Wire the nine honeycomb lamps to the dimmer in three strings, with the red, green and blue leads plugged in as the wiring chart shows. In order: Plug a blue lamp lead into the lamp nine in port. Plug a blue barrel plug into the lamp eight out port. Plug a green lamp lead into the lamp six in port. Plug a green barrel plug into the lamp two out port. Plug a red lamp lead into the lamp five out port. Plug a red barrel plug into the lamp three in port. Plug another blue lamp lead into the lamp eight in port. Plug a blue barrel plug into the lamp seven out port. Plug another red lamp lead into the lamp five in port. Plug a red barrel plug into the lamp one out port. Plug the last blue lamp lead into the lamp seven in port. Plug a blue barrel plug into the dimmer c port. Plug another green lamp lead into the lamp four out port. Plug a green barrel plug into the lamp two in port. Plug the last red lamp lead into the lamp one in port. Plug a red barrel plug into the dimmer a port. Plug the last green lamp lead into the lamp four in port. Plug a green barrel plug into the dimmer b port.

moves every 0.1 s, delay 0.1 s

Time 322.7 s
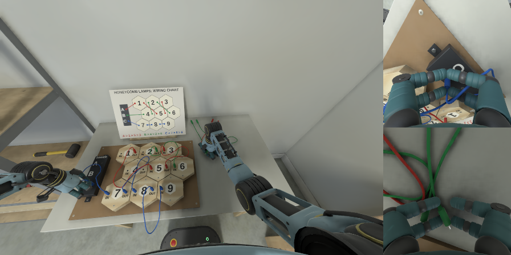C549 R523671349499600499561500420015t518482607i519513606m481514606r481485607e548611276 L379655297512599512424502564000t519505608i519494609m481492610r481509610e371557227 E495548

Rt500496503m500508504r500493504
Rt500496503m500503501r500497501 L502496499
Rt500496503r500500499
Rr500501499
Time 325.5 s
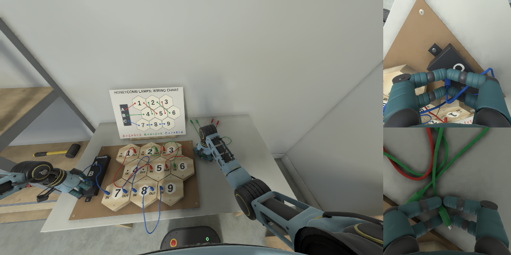C549 R516671344499600499580501441001t518484607i519502609m481513609r481486609e547612274 L379654297512599512424502564000t519505608i519494609m481492611r481509610e371557227 E495548

Rt500503499i500497496m500493496r500507496
Ri500495496m500493496r500507496
R502503497t500503500m500493496r500507496
hold
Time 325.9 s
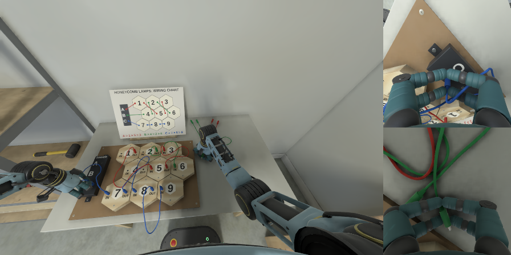C549 R516671344499600499581501441000t518486606i519500606m481511608r481487608e547612274 L379654297512599512424502564000t519505608i519494609m481492611r481509610e371557227 E495548

Rt500502500i500499499m500495496
R502502497t500498502i500507502m500500499r500501499
Rt500495502i500517503m500506500r500495500
R502502497499500500500t500494503i500519503m500508501r500493501
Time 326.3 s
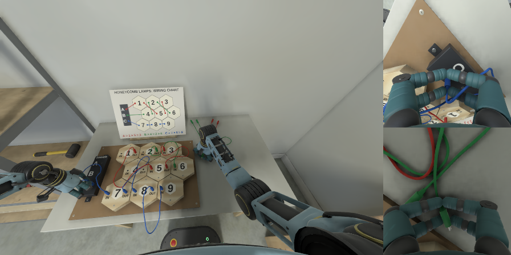C549 R516671344499600499581501441001t518486606i519503606m481512608r481487608e547612274 L380654297512599512424502564000t519505608i519494609m481492611r481509610e371557227 E495548

Rt500493503m500508501r500493501
Rt500493503i500509501m500505501
Rt500493503i500506501
Rt500494504
